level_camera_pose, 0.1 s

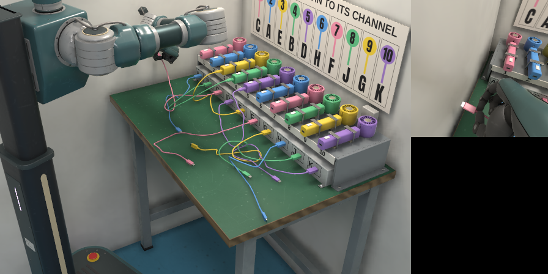R -163 777 1696, -34 88 34, 85 13 50, 0, tips 17 39 106, 20 54 108, 7 45 63, -10 42 56, -22 42 51. Base. Camera 892, 0 55 83, 100 0 0
R459694674466588534585513550000t500500500i500500500m500500500r500500500l500500500 B500500500

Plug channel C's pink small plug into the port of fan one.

R459687673472587541594516531000t504517489i503484488
